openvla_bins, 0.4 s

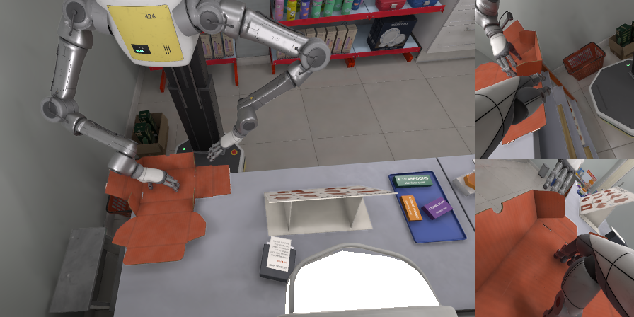R -342 125 1211, 10 60 80, 99 -4 -10, 104, tips 9 -10 132, 25 112 135, 6 113 135, -11 114 131. L -27 -39 1242, 20 49 85, 96 -29 -6, 40, tips 30 -105 101, 29 -155 104, 5 -166 110, -19 -157 105. Base. Camera 1886, -7 -52 -85

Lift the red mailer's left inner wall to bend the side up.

128 128 128 128 128 128 227 128 128 128 127 128 128 128 128 128 128 128 128 152 115 138 124 109 116 97 128 128 128 128 128 128 128 128 128 128 128 128 128 128 128
